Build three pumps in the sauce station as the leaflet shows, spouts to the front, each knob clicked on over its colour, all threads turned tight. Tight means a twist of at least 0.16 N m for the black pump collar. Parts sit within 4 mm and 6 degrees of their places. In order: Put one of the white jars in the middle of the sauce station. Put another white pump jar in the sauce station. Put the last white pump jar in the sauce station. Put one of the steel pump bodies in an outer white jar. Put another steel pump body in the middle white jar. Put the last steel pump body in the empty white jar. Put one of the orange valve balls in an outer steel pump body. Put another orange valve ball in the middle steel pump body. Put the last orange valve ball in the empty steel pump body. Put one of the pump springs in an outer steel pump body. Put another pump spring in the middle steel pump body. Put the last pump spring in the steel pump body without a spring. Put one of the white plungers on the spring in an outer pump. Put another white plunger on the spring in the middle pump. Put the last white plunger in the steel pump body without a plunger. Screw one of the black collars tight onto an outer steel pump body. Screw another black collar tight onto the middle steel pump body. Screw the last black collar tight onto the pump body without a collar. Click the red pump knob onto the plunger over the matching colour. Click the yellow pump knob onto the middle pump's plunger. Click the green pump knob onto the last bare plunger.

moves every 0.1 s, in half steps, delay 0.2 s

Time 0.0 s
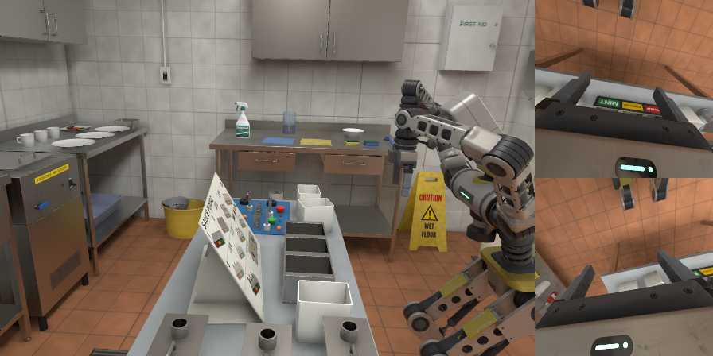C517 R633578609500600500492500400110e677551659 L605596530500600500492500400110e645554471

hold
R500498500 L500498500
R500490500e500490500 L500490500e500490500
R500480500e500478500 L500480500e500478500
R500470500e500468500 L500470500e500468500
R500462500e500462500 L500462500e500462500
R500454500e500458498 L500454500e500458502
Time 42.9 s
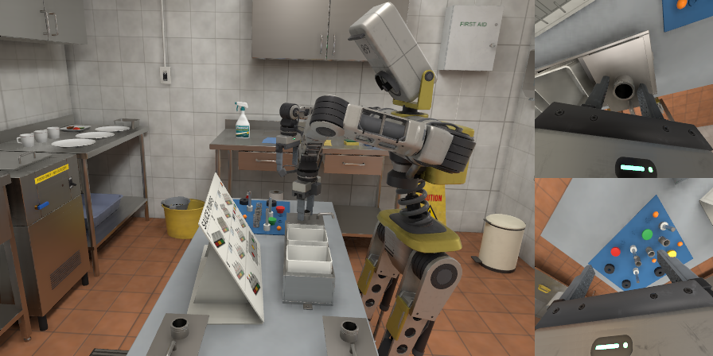C517 R522601610500600500446500416110e578553655 L534625542500600500555500583050e538534480

hold
L500476500
L499448496500502500500
L496424481498512498500
L490414457494522493500
L478426423490540490500
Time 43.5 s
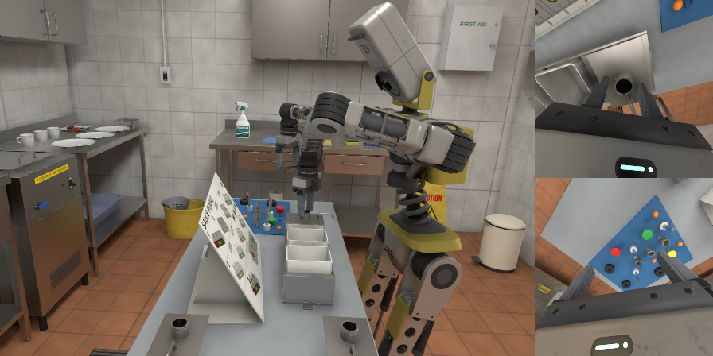C517 R522601610500600500446500416110e578553655 L534620541500600500556500583050e539530478

L471448392487556487500
L467470376482564486500
L465482373478566486500
L460488372477564489500
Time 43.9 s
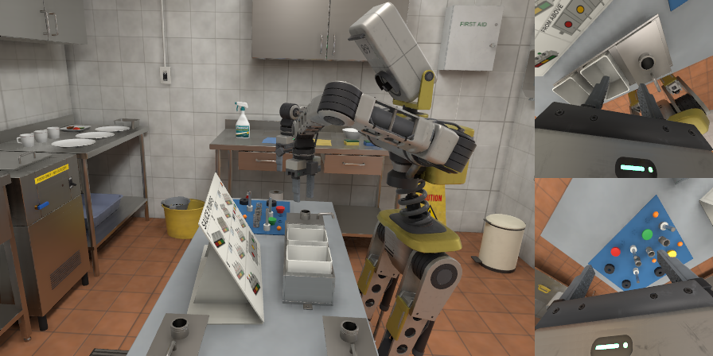C517 R522601610500600500446500416110e578553655 L530604526505600493577500564050e541525463

L458490370478564493500e521492442
L454492371479562497500e526488443
L448492372477558499500
L443494376480552501500
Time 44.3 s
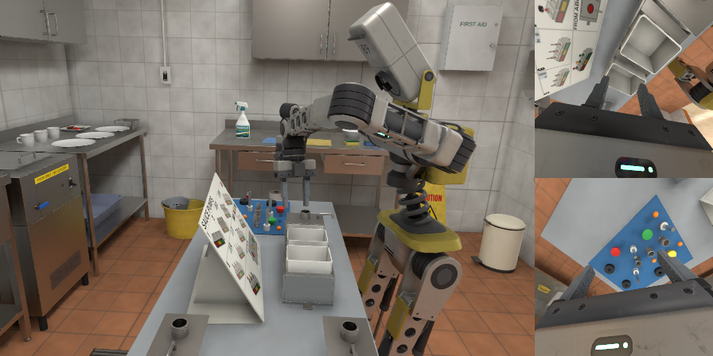C517 R522601610500600500446500416110e578553655 L521601498505597475598500520050e544524449

L437494379482548502500
L434494384484544504500
L431496387485540506500
L427496387487536505500e529504458
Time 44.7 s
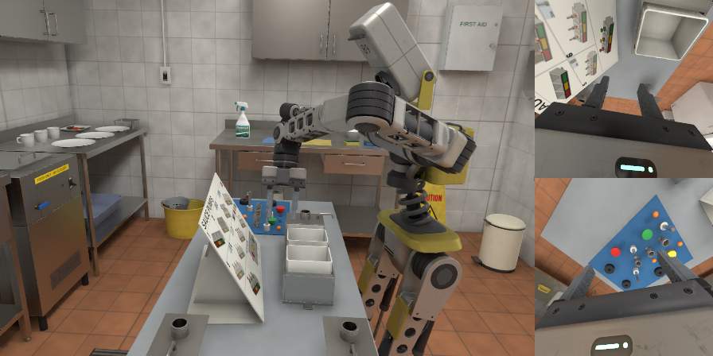C517 R522601610500600500446500416110e578553655 L507599468490592461597500476050e553524433

L425496390489532505500
L422496393491530506500
L421498395491528506500e513536468
L419500396491526506500e505540476
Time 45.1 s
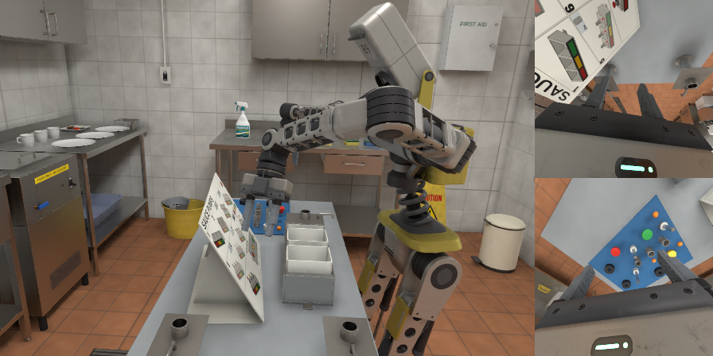C517 R522601610500600500446500416110e578553655 L493598447479588458589500454050e557525426

L419502396493524506500
L419504398494524508500
L420512401494522508500
L428530412494520508500
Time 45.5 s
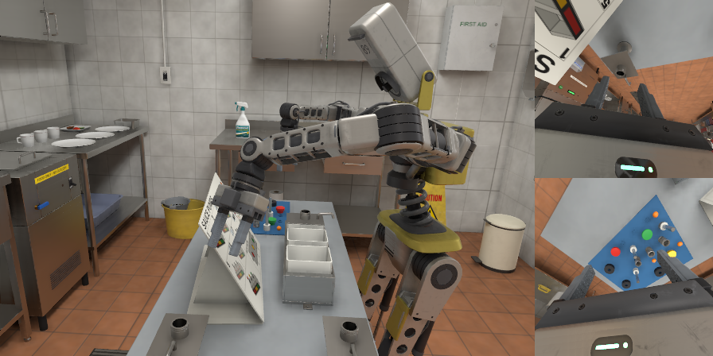C517 R522601610500600500446500416110e578553655 L476598424467585458578499438050e559532421

L440546428495518505500
L463550457497512505500
L482542486
L494526499
